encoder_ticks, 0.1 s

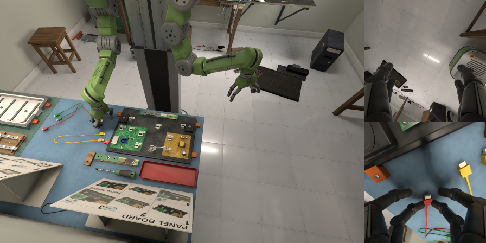R joints -6 -41 59 72 26 -118 65, 336 -231 17, -9 -24 -97, 94 -35 0, 44, tips 18 -30 130, 18 30 131, -18 20 147, -18 -9 143. L joints 72 -18 26 113 46 -148 93, 126 524 141, -17 20 -96, 35 -90 -25, 126, tips 18 74 147, 18 -74 147, -18 -74 147, -18 74 147. Torso joints 770. Base. Camera 807 286 825, -55 -7 -83, -15 99 1
1984,1580,2717,2862,2344,708,2787,44,18,-30,130,18,30,131,-18,20,147,-18,-9,143,2869,1849,2344,3334,2571,365,3106,126,18,74,147,18,-74,147,-18,-74,147,-18,74,147,770,0,0,2048

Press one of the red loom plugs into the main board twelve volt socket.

1984,1583,2712,2859,2340,715,2785,44,18,-30,130,18,30,130,-18,1,140,-18,8,134,2869,1849,2344,3334,2570,366,3106,126,18,74,147,18,-74,147,-18,-74,147,-18,74,147,770,0,0,2048
